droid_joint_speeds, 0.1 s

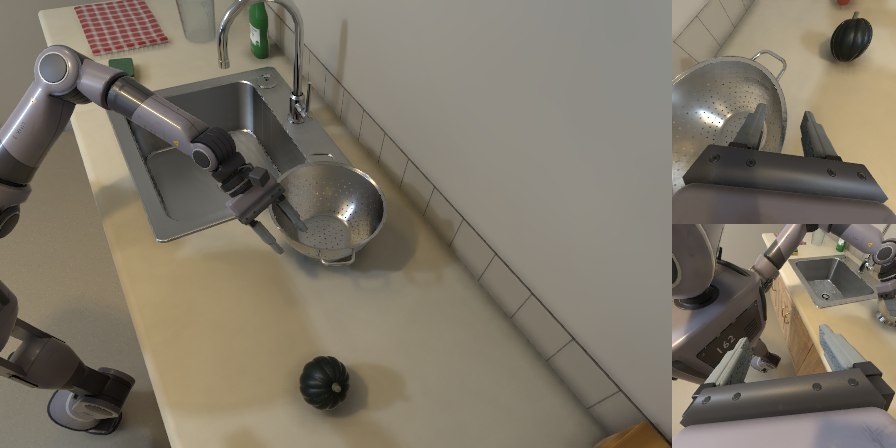R joints 93 25 -40 91 -44 91 -42, 324 -43 1178, -41 77 -48, 81 55 20, 94. L joints -25 134 16 89 -44 28 -31, 592 384 1029, 74 -19 -65, -48 -82 -31, 50. Torso joints 248. Camera 752 -92 1691, -10 63 -77, 96 27 9

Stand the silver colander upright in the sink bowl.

[0.00, 0.00, 0.00, 0.00, 0.00, 0.00, 0.00, 0.00, 0.00, 0.00, 0.00, 0.00, 0.00, 0.00, 0.00, 0.89, 0.000]
